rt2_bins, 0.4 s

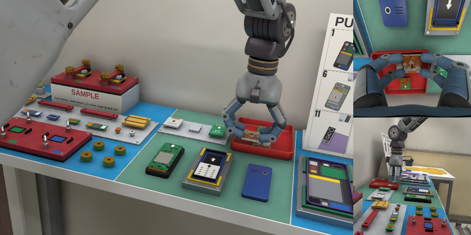R 880 -241 33, -1 0 -100, -3 100 0, 32, tips 19 -24 130, 18 24 130, -18 24 130, -18 -23 131. Camera 141 -288 391, 87 26 -41, 31 -95 6

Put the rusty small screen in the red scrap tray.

0 155 113 117 128 128 131 221 128 128 128 128 128 128 128 128 128 128 128 128
